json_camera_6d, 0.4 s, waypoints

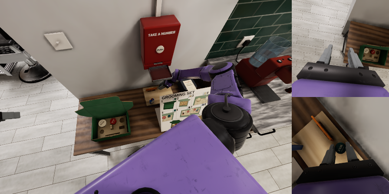R 133 -95 966, -47 31 83, 31 -82 48, 35. L -603 86 486, -9 10 99, 98 -18 11, 50. Base. Head -32 60. Camera 829, 0 -51 -86
{"right": {"position": [0.133, -0.095, 0.966], "rotation": [-0.823, -0.486, -0.293, 0.311, -0.819, 0.483], "gripper": 0.035}, "left": {"position": [-0.603, 0.086, 0.486], "rotation": [-0.189, -0.978, 0.084, 0.978, -0.180, 0.105], "gripper": 0.050}, "base": [0.000, 0.000, 0.000], "head": [-0.558, 1.041]}

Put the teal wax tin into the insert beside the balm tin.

{"right": {"position": [0.147, -0.111, 0.916], "rotation": [-0.824, -0.486, -0.293, 0.311, -0.818, 0.483], "gripper": 0.025}, "left": {"position": [-0.603, 0.086, 0.486], "rotation": [-0.189, -0.978, 0.084, 0.978, -0.180, 0.105], "gripper": 0.050}, "base": [0.000, 0.000, 0.000], "head": [-0.556, 1.040]}
